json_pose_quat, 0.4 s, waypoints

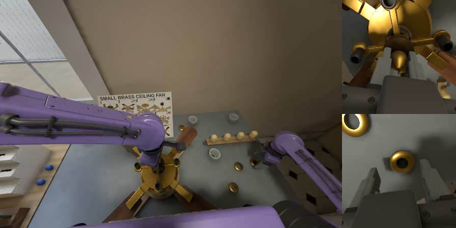R 311 -498 48, 0 0 -100, 87 -48 0, 67. L 292 36 228, 0 0 -100, 95 -33 0, 27. Base. Camera 129 -7 676, 66 -6 -75, -9 -100 0
{"right": {"position": [0.311, -0.498, 0.048], "rotation": [0.001, -0.862, -0.508, 0.001], "gripper": 0.067}, "left": {"position": [0.292, 0.036, 0.228], "rotation": [0.001, -0.814, -0.581, 0.001], "gripper": 0.027}, "base": [0.000, 0.000, 0.000]}

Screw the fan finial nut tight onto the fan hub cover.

{"left": {"position": [0.292, 0.036, 0.220], "gripper": 0.017}}
